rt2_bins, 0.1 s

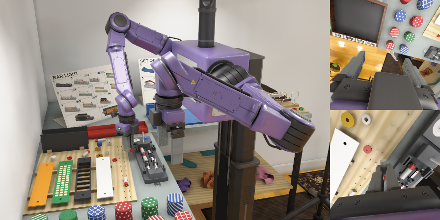R 346 -102 884, 0 0 -100, -80 -60 0, 13. L 350 422 1132, 0 0 -100, 0 -100 0, 94. Base. Camera 613 1154 1540, -30 -88 -36, -94 33 -1

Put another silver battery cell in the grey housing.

0 125 132 129 128 128 150 255 128 128 128 128 128 128 0 128 128 128
